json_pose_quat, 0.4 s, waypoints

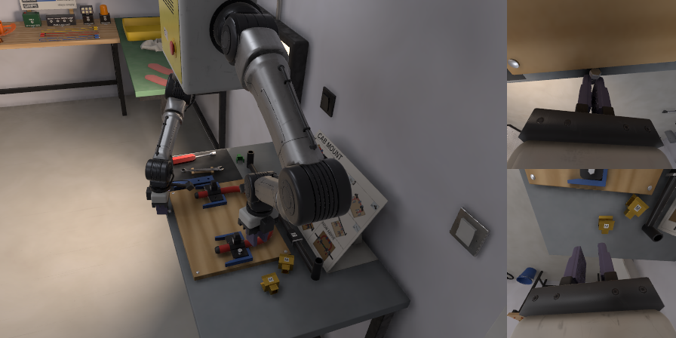R 57 -321 206, 0 0 -100, 97 24 0, 23. L -140 77 15, 0 0 -100, -29 -96 0, 6. Base. Camera -269 -1032 993, 32 75 -58, 93 -35 6
{"right": {"position": [0.057, -0.321, 0.206], "rotation": [0.003, -0.615, -0.789, 0.000], "gripper": 0.023}, "left": {"position": [-0.140, 0.077, 0.015], "rotation": [0.002, 0.990, -0.144, -0.001], "gripper": 0.006}, "base": [0.000, 0.000, 0.000]}

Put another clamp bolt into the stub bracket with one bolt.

{"right": {"position": [0.056, -0.320, 0.206]}, "left": {"position": [-0.130, 0.063, 0.042], "rotation": [0.003, 0.990, -0.141, -0.001], "gripper": 0.000}, "base": [0.000, 0.000, -0.001]}
